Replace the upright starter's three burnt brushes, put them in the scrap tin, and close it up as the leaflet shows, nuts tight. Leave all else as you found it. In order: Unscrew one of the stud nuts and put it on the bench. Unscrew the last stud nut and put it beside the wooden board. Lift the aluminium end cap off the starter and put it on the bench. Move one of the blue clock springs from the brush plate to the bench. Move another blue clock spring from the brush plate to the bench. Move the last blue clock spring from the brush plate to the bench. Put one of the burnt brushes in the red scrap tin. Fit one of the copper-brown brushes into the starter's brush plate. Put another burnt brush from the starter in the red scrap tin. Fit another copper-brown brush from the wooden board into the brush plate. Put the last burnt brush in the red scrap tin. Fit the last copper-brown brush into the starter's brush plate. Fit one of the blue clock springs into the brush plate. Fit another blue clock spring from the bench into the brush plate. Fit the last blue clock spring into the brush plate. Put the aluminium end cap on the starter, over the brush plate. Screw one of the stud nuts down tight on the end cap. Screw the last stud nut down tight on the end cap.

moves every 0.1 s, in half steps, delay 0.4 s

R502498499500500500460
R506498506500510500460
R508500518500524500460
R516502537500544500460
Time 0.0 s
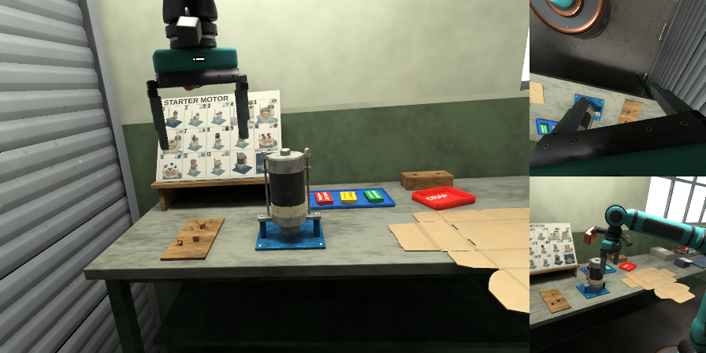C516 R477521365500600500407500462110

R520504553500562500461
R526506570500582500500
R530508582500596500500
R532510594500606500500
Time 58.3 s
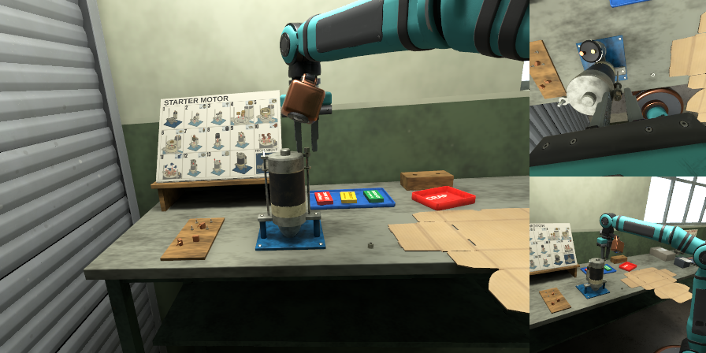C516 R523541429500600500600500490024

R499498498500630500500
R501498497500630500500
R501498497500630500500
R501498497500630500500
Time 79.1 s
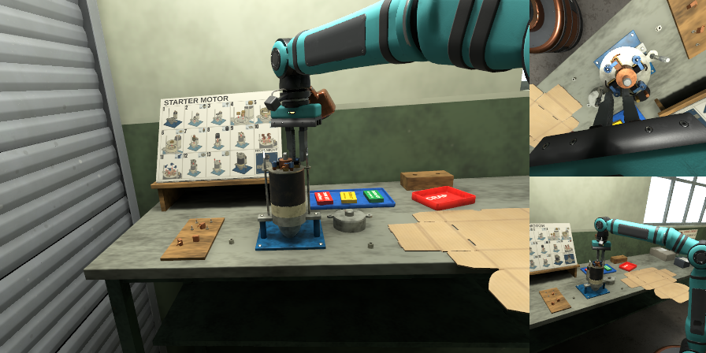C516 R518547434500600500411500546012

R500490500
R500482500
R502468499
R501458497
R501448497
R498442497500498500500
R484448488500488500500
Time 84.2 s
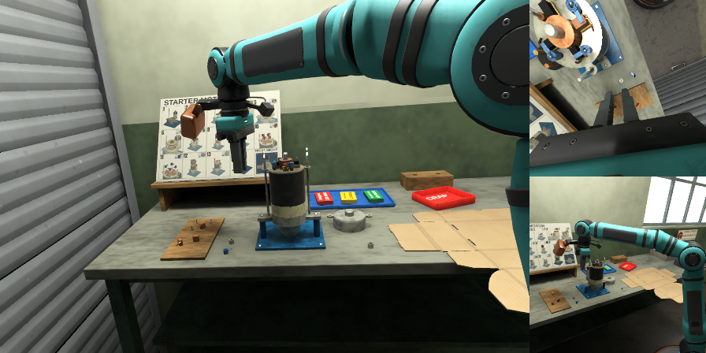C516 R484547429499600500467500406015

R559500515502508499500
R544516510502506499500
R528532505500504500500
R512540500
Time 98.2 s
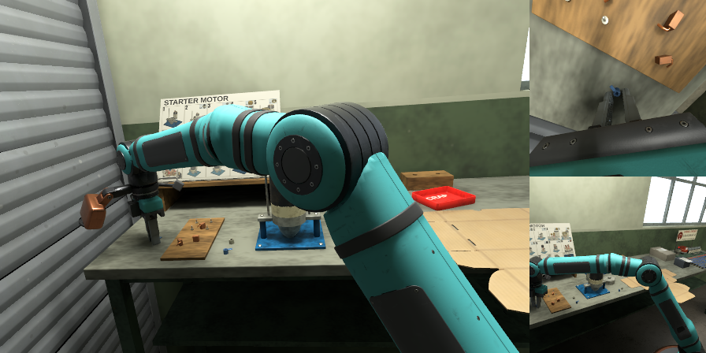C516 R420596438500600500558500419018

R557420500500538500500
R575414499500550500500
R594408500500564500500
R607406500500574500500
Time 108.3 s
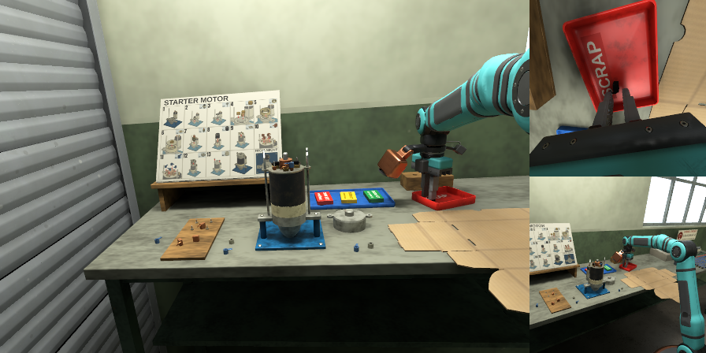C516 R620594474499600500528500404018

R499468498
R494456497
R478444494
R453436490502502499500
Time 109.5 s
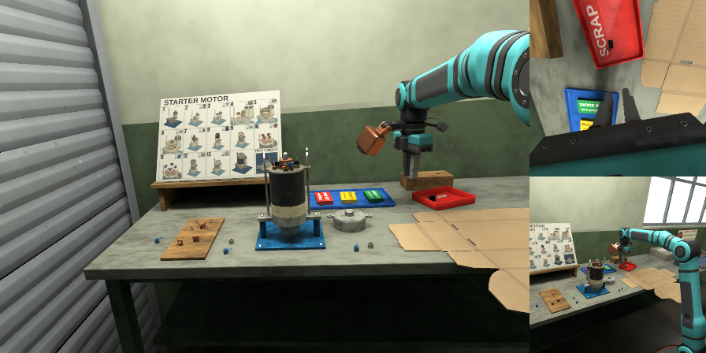C516 R601574470500600500524500403018

R347450468499510503500
R347454468499510503500
R347460468498510501500
R345464468500510500500
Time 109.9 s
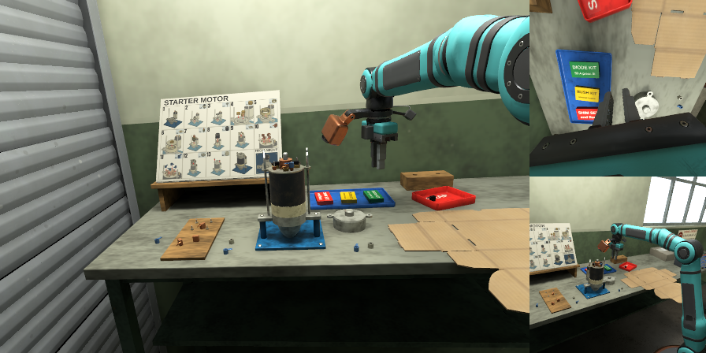C516 R571562464501600500518500402018

R345468468501510502500
R344472466501512502500
R343480464501512502500
R343488464500510500500
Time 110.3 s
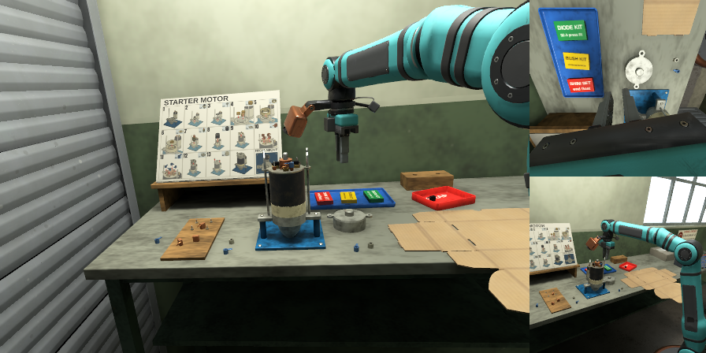C516 R548556460500600500512500401018

R343500461498510501500
R345510460499510503500
R349522458499510503500
R351534459501508502500
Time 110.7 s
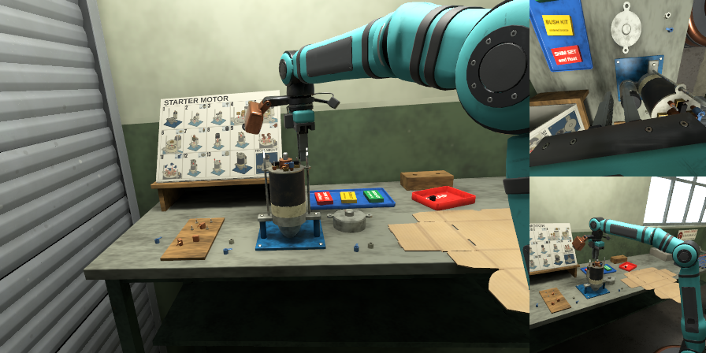C516 R516552453501600500505500400018

R356548459501508502500
R359558460501506502500
R365566459501506502500
R370574460498506501500
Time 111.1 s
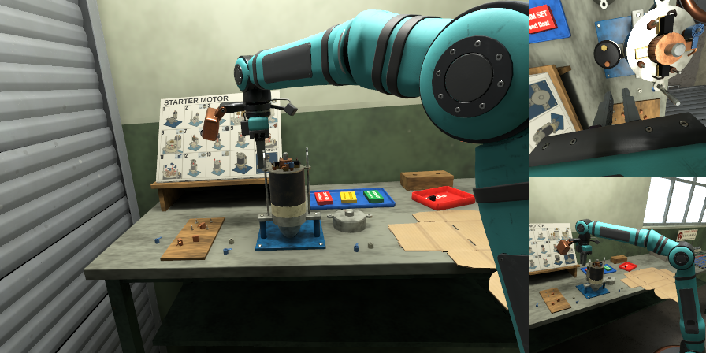C516 R489555446501600500499500400018

R383576462498506501500
R396576466
R418572472501502502500
R438564480501502502500
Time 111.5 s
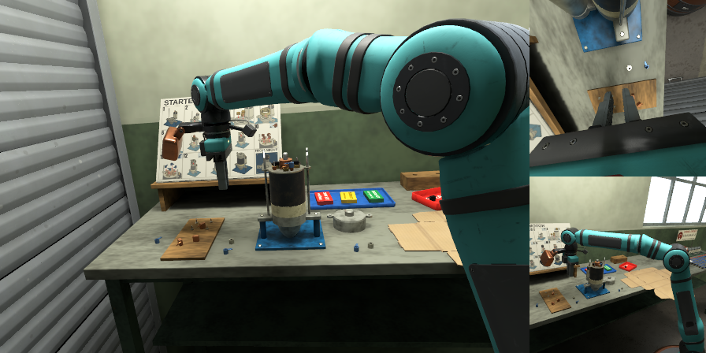C516 R464566438501600500494500400018

R464554488
R484542495
R496530500
R497520502
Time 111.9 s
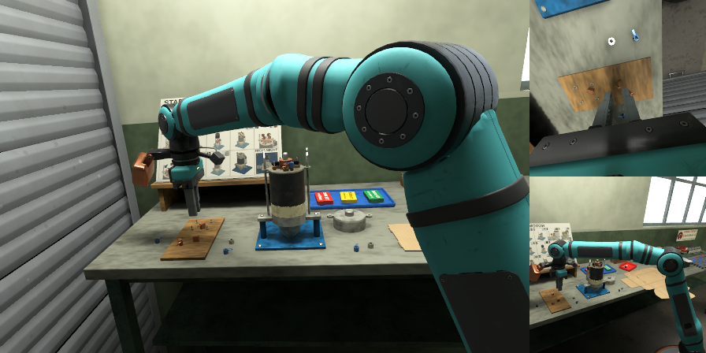C516 R448580433501600500492500400018

hold
hold
R502498499
hold
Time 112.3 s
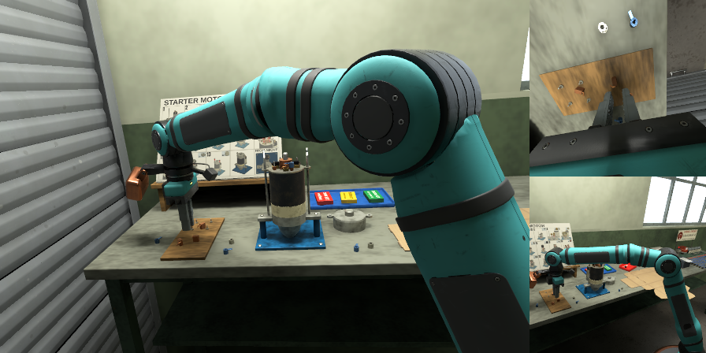C516 R445586433500600500492500400018

hold
hold
hold
R504496500
R507496501
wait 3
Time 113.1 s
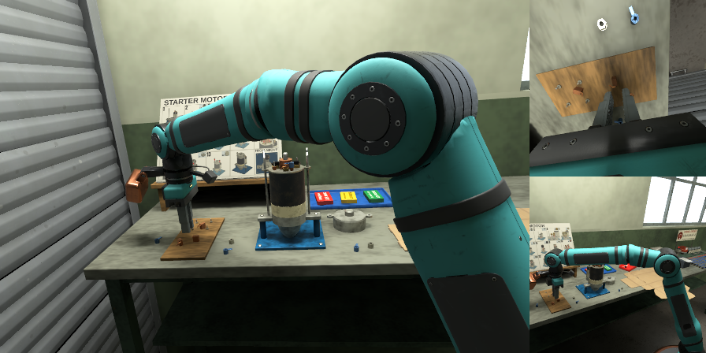C516 R445587433500600500492500400018

R503504501
R504512500500498500500
R505520502
R504522500
R503518501
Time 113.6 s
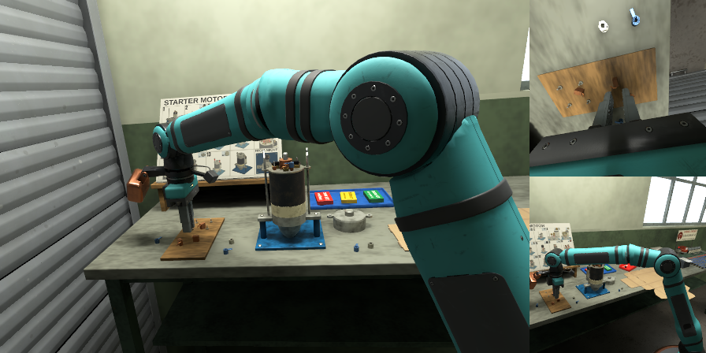C516 R446587433500600500492500400018

R502512499
hold
hold
hold
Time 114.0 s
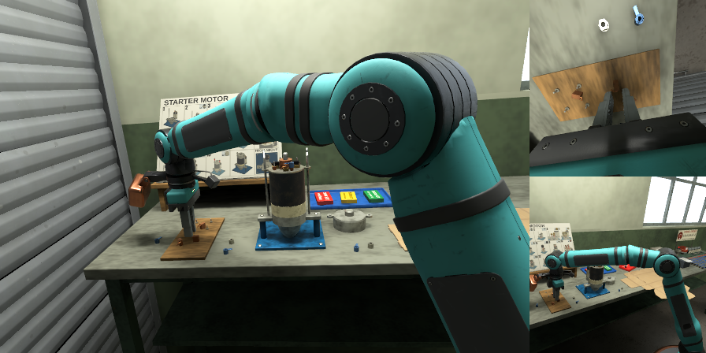C516 R446592433500600500493500400018

R502498499500500500482
hold
hold
hold
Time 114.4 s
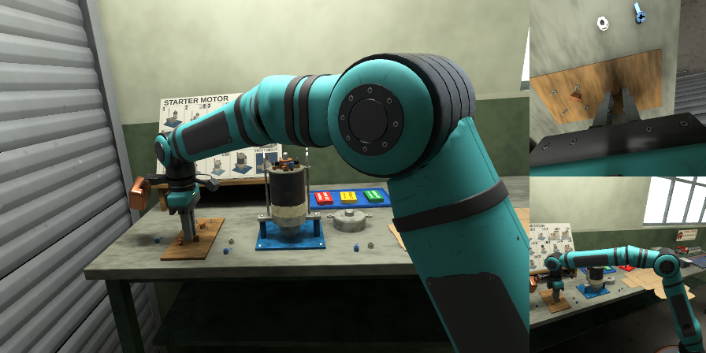C516 R446592433500600500493500400018

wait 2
R502490499
R502480499
R504464500
R506452499501502502500
R519436501501510502500
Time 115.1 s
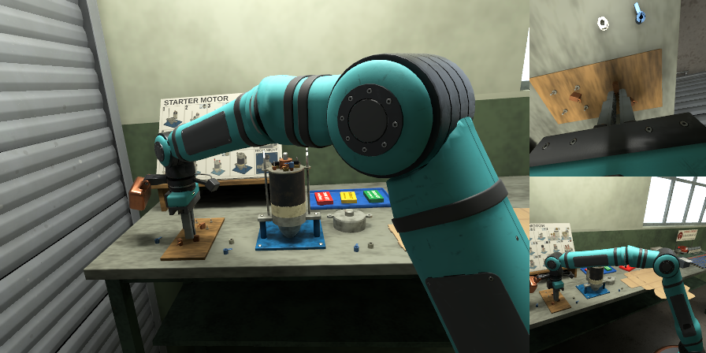C516 R446592434501600500493500400008

R534424504500522500500
R558410509500538500500
R576402513500550500500
R595394514500562500500
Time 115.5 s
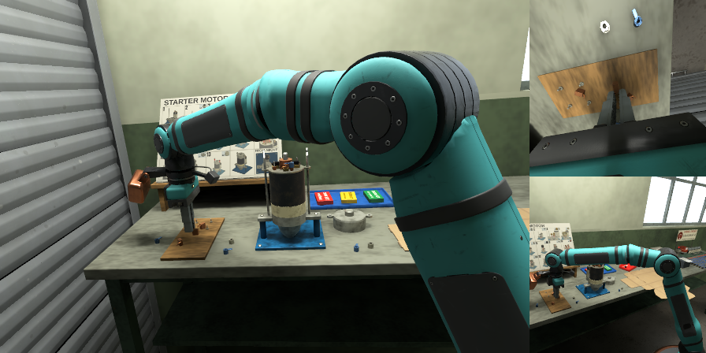C516 R447585434500600500491500400008

R605390515500570500500
R613390515500578500500
R620392513500582500500
R623396511499586498500
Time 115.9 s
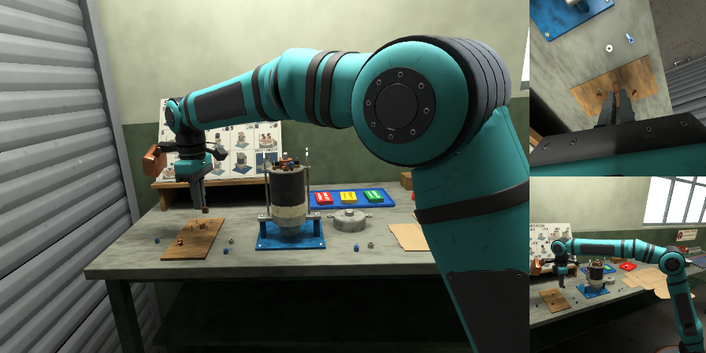C516 R458569436500600500464500407008

R625400510501586497500
R621410508501582497500
R617418504501578497500
R607434500499570498500
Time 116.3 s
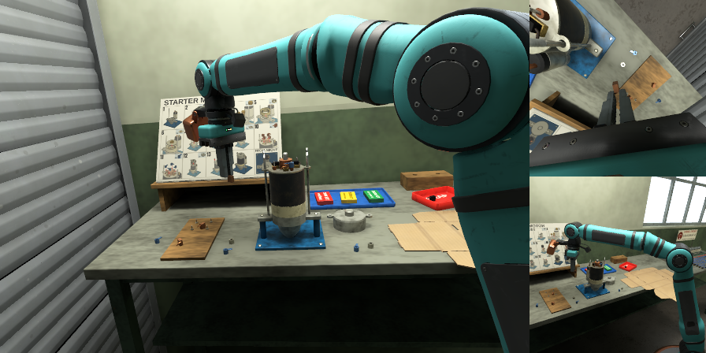C516 R476552438499600500428499430008

R595452498499562498500
R576476497500550500500
R557496496502538499500
R532520496502522499500
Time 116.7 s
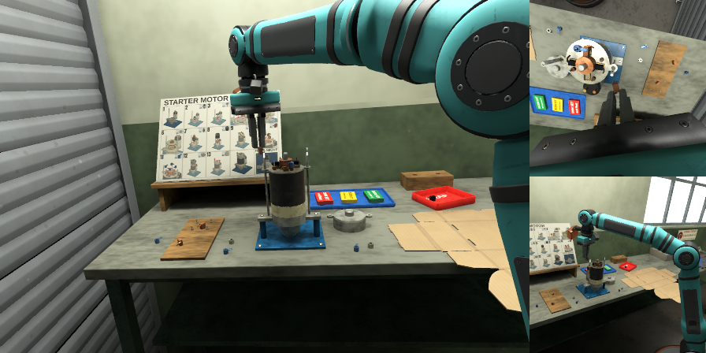C516 R499535440500600500402499480008

R514538497
R504540500
R503532501
R503516501
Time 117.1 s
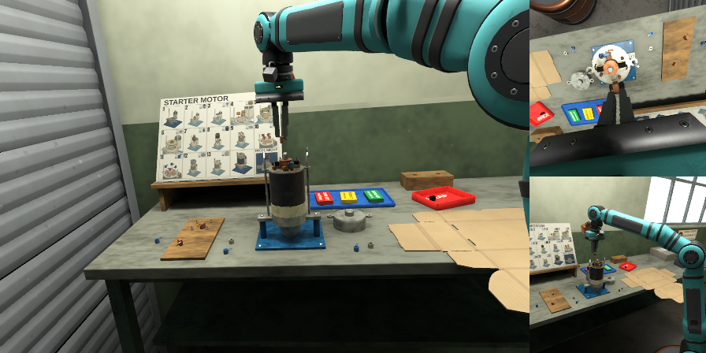C516 R510533440499600500400499505008

hold
hold
hold
hold
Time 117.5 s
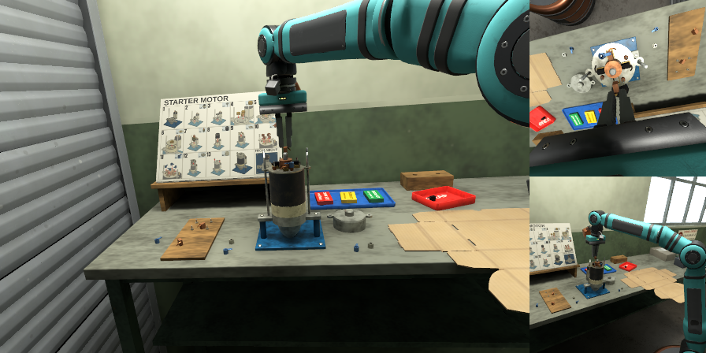C516 R511540440500600500400500507008

hold
R499498498
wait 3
R501498497
R499502498
R499506498
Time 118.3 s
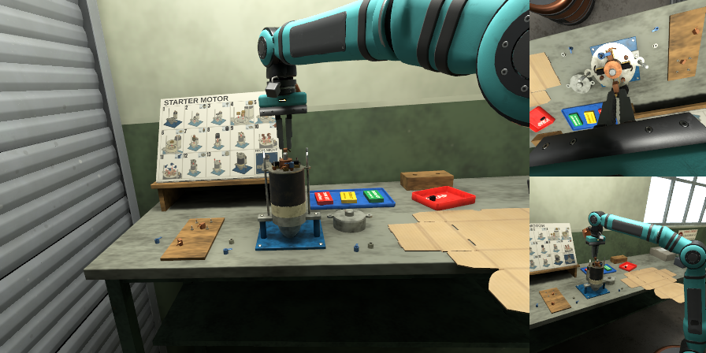C516 R511540440500600500400500506008

R499510498
R501510497
R503510496
R503510496
R501512497
R501512497
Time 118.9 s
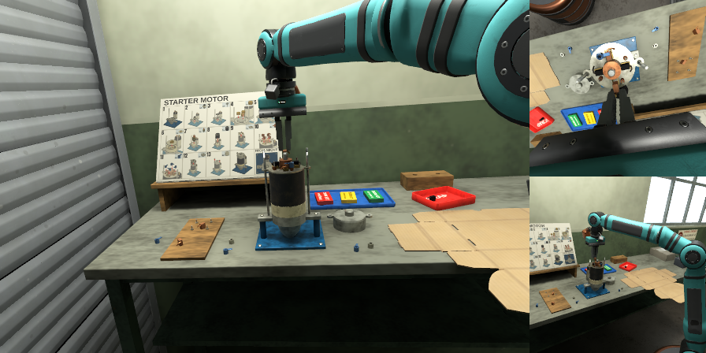C516 R511542440500600500400500506008

R501510497
R501510497
R501512497
R501498497
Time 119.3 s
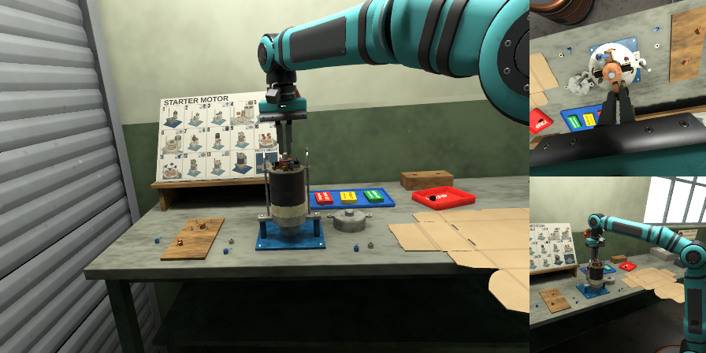C516 R511544440500600500400500506008

hold
R500496500
hold
hold
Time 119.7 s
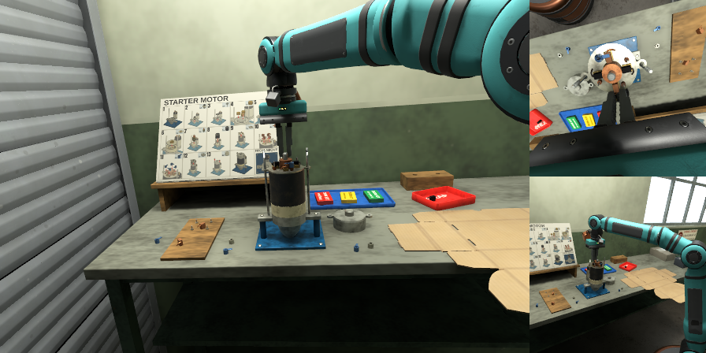C516 R511545439500600501400500506008

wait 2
R502494499
R502492499
R501492497500498500500
R501496497
R501500497
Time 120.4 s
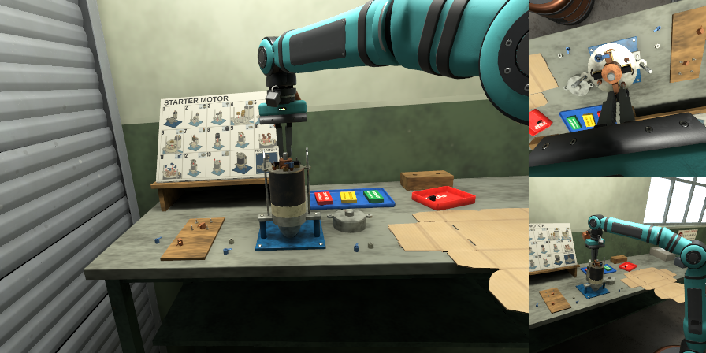C516 R511545440500600500400500506008

R502504499
R502506499
R501508497
R499510498
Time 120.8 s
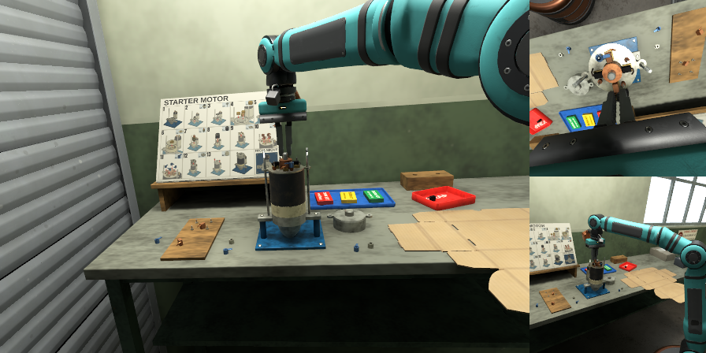C516 R511545440500600500400500506008

R501498497
hold
hold
hold
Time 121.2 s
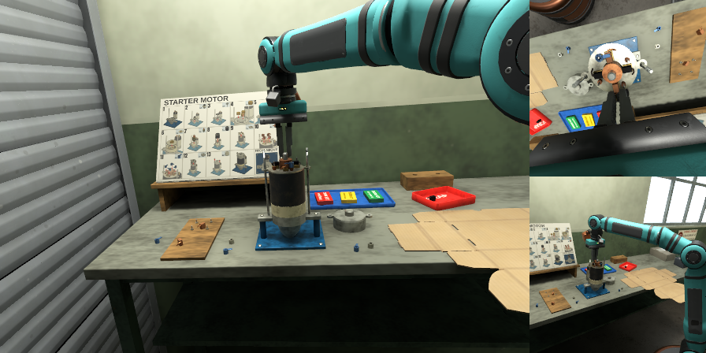C516 R511545440500600501400500506008

hold
hold
R500496500
R500494500
R500492500
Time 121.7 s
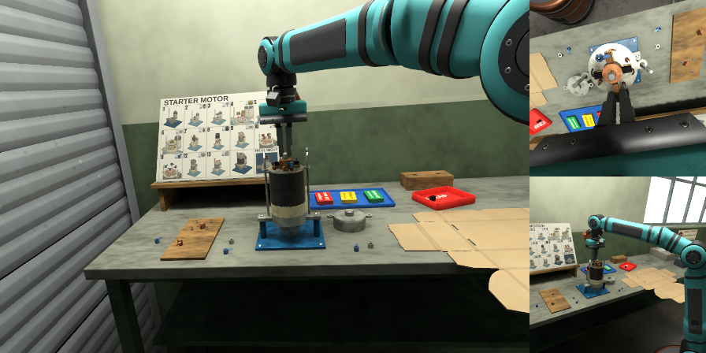C516 R511545440500600500400500506008

hold
R501496497
R501500497
R501504497
R499508498
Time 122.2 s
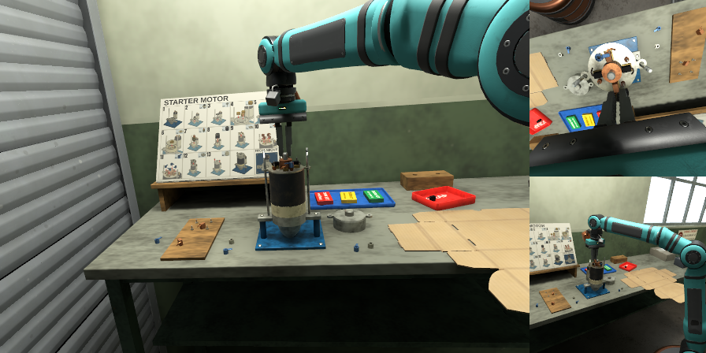C516 R511544440500600500400500506008

R499508498
R501498497
hold
hold
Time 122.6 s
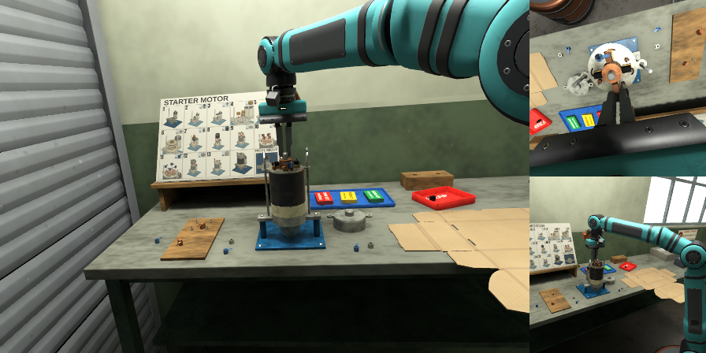C516 R511545440500600500400500506008

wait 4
R500496500
R500494500
R502492499
hold
R503498498
R503502498
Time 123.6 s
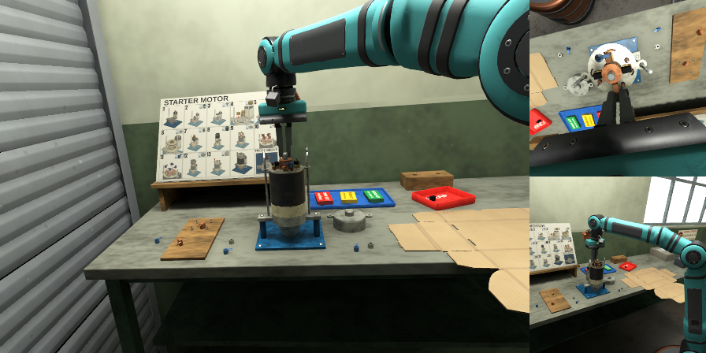C516 R510545440500600500400500506008

R502506499
R501508497
R501510497
R501498497
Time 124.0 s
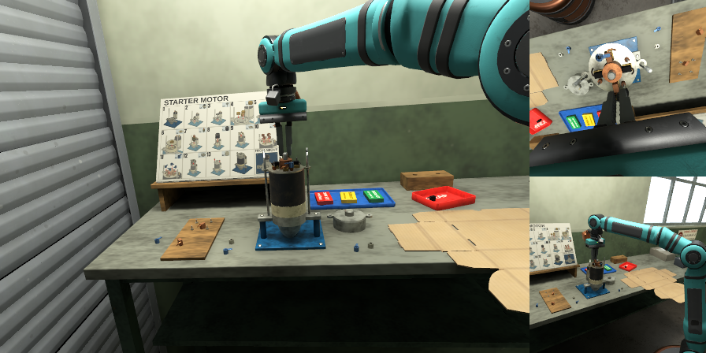C516 R511545440500600500400500506008

hold
hold
hold
hold
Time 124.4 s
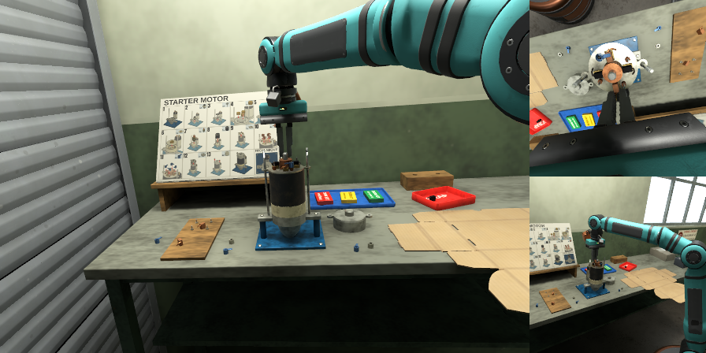C516 R511545440500600500400500506008

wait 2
R501496497
R501494497
R499492498
R500494500
R500498500
R500504500
R501506497
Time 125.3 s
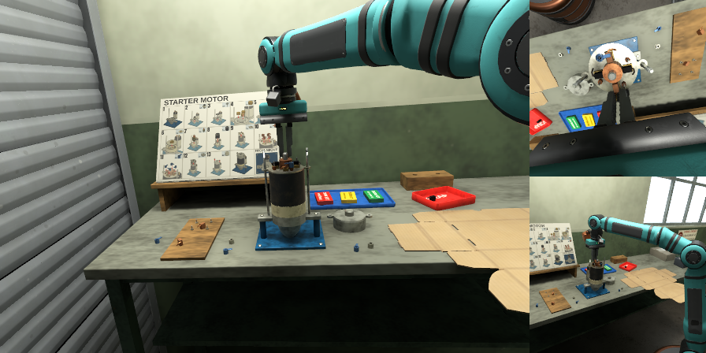C516 R511545440500600500400500506008

R501508497
R501510497
R502498499
hold
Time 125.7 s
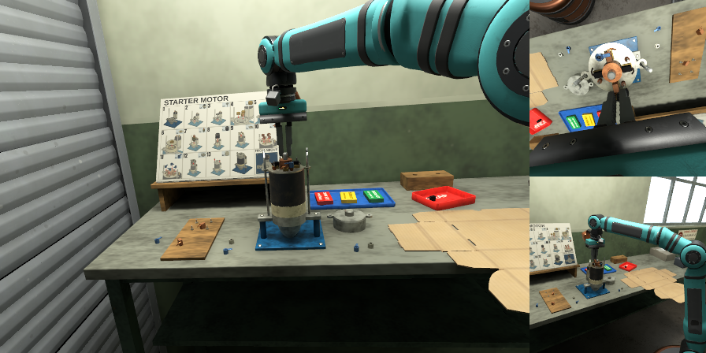C516 R511545440500600500400500506008

hold
R501498497
hold
hold
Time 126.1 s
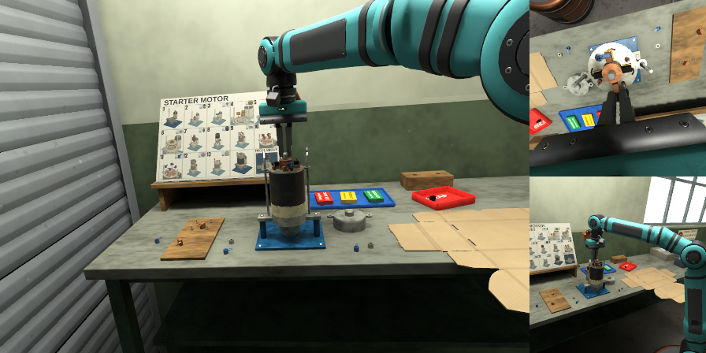C516 R511545440500600500400500506008

hold
R501494497
R501492497
hold
R500496496
R500500496
R501504497
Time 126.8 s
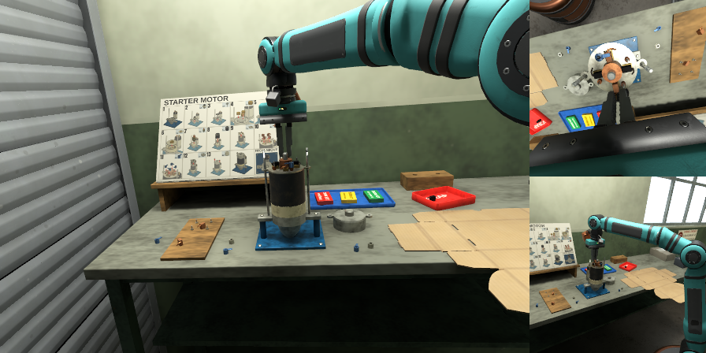C516 R511545440500600500400500506008

R502506499
R502508499
R501510497
R501512497
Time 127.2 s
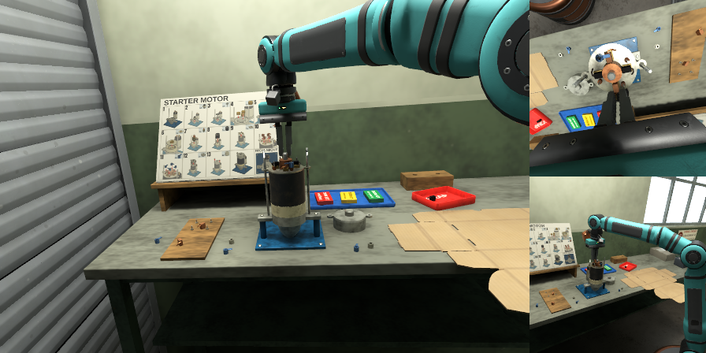C516 R511545439500600500400500506008

R502496499
hold
hold
hold
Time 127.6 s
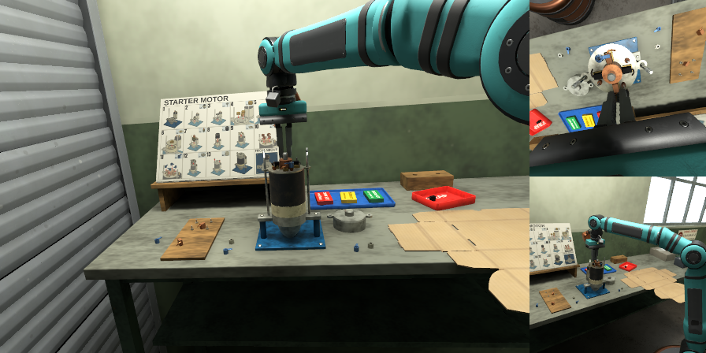C516 R511545439500600500400500506008

hold
hold
R499496498
R499494498
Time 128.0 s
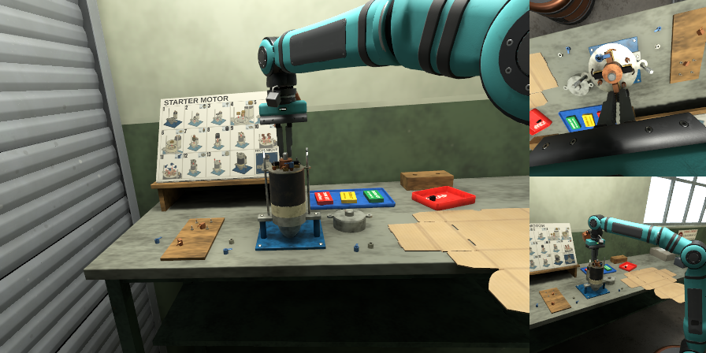C516 R511545440500600500400500506008

hold
R500494500
R501498502
R500502500
R502506499
R501506497
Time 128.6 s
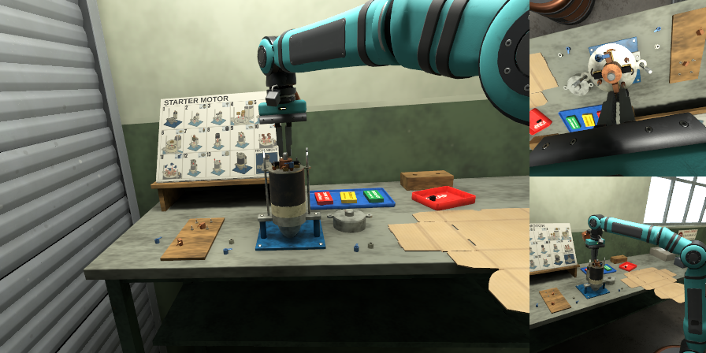C516 R511545440500600500400500506008

R501510497
R501498497
hold
hold
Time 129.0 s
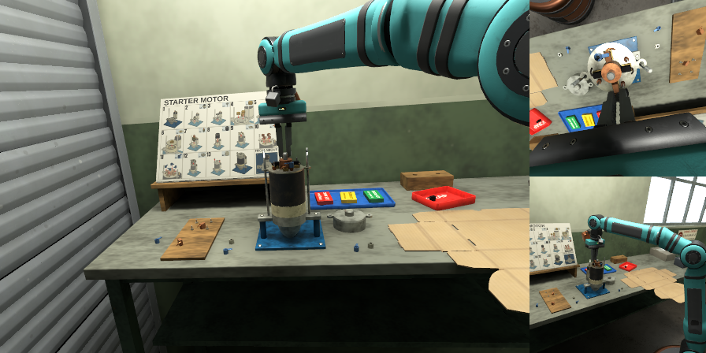C516 R511545440500600500400500506008

hold
hold
hold
R502496499
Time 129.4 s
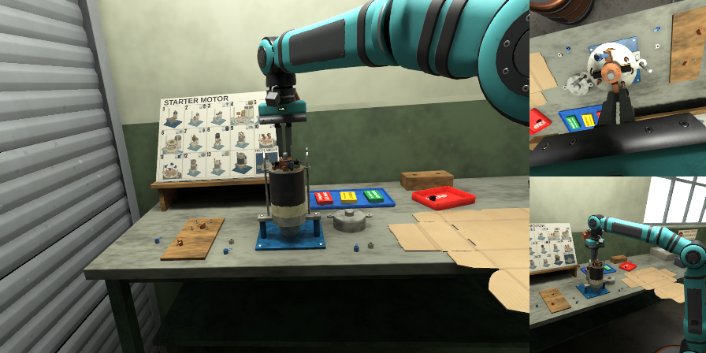C516 R510545440500600500400500506008

R502494499
R501492497
R503492496
R502496495
R503502496
R501506497
R502508499
R502508499
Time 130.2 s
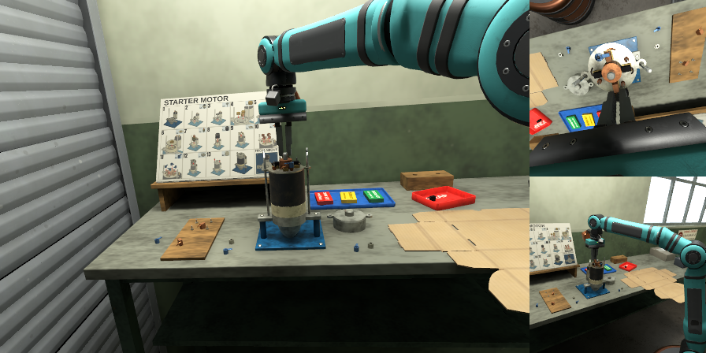C516 R511544440500600500400500506008

R501510497
R501508497
hold
hold
